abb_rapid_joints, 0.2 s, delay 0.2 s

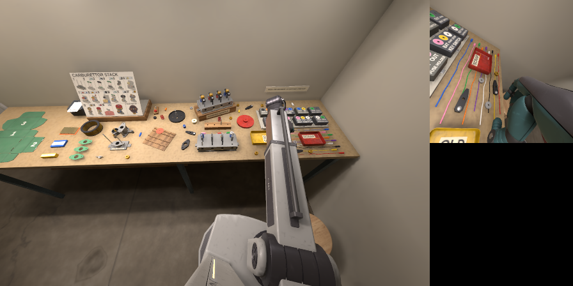R joints -9 88 174 -35 -97 102, 700 0 983, 0 2 -100, -8 -100 -2, 22, tips 17 19 106, 16 77 105, 6 36 87, -9 32 78, -18 32 70. Torso joints 709. Base. Camera 22 196 1678, 54 19 -82, 34 -94 0
MoveAbsJ [-9.4,88.0,174.1,-34.6,-96.6,102.2], vmax, fine, tool0;
g_MoveTo 22.4;
Set_thumb [16.6,19.2,105.8];
Set_index [16.4,77.3,105.1];
Set_middle [6.2,36.1,86.7];
Set_ring [-8.5,31.6,78.5];
Set_little [-18.2,32.1,70.3];
Set_torso [708.9];
Set_base [0.0,0.0,0.0];

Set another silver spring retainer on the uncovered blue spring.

MoveAbsJ [-1.4,86.3,246.6,-33.1,-102.1,113.0], vmax, fine, tool0;
g_MoveTo 22.6;
Set_thumb [16.8,18.4,105.3];
Set_index [16.7,77.3,105.0];
Set_middle [5.8,35.6,86.8];
Set_ring [-8.5,31.6,77.5];
Set_little [-18.0,32.0,70.3];
